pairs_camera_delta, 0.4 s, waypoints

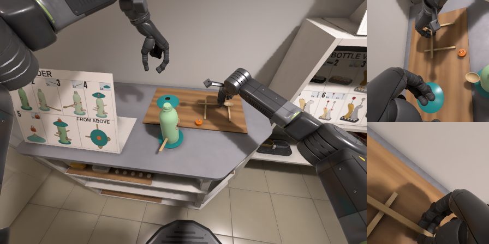R 189 -93 710, 1 66 75, 13 -75 65, 6, tips 15 36 124, 24 57 126, 6 58 125, -10 40 64, -21 39 57. L -106 -191 495, -30 73 61, -85 9 -53, 28, tips 15 -25 125, 23 -68 125, 7 -69 126, -10 -40 66, -21 -39 60. Base. Camera 506, 0 -66 -75

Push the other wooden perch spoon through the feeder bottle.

R: position x=-5 y=-11 z=-40 rotation rx=+0.0 ry=+0.6 rz=+0.7 grip=-6 thumb thumb_x=+1 thumb_y=+9 thumb_z=-2 index index_x=-1 index_y=-5 index_z=-1 middle middle_x=+0 middle_y=-4 middle_z=-1 ring ring_x=+0 ring_y=+0 ring_z=-4 little little_x=+0 little_y=+1 little_z=-3 | L: position x=+0 y=+0 z=+0 thumb thumb_x=+0 thumb_y=+0 thumb_z=+0 index index_x=+0 index_y=+0 index_z=+0 middle middle_x=+0 middle_y=+0 middle_z=+0 ring ring_x=+0 ring_y=+0 ring_z=-1 little little_x=+0 little_y=+0 little_z=+0
